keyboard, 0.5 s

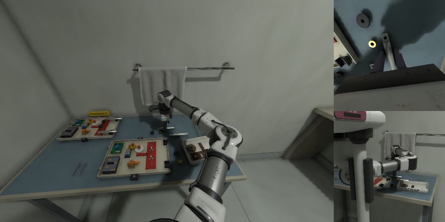R -13 505 558, 0 100 0, -8 0 100, 28. Base. Camera 517, 0 56 83, 100 0 0

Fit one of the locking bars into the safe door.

> f7 x28
